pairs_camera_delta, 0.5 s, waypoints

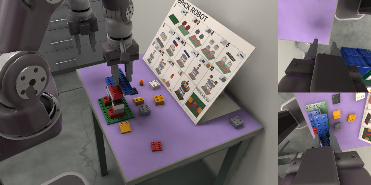R -52 -44 799, 0 75 66, 93 -25 28, 31. L -192 -159 934, -1 75 66, -93 23 -28, 41. Base. Camera 649, 2 -75 -67

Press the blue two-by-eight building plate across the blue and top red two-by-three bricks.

R: position x=-30 y=-1 z=+19 rotation rx=+0.3 ry=-0.5 rz=+1.1 grip=-31 | L: position x=-5 y=+0 z=+13 rotation rx=+0.6 ry=-0.2 rz=+0.3 | base forward=+0 left=+0 turn_left=+0.0
